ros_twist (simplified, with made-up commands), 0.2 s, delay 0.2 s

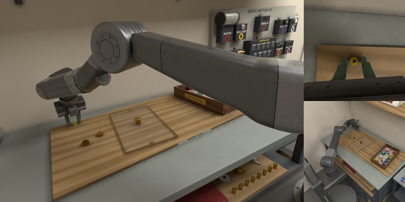R 813 395 30, 36 7 -93, 18 -98 0, 33. Base. Camera 27 353 381, 85 -37 -38, -44 -90 -9

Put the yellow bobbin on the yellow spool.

twist: {linear: {x: 0.000, y: 0.000, z: 0.000}, angular: {x: 0.00, y: 0.00, z: 0.00}}
gripper: {position: 0.013}
cmd_vel: {linear: {x: 0.000, y: 0.000}, angular: {z: 0.00}}
